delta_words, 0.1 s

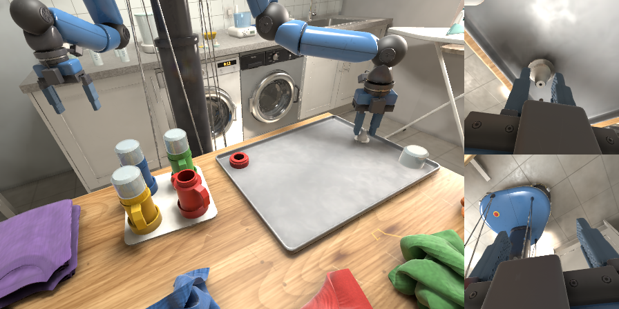R -458 241 610, 0 100 0, -100 0 -7, 94. L 378 377 609, 0 100 0, -98 0 22, 32. Base. Camera 423, -4 58 81, 100 7 0

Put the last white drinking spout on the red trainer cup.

R right 0 L down 2 close 32 B500500500
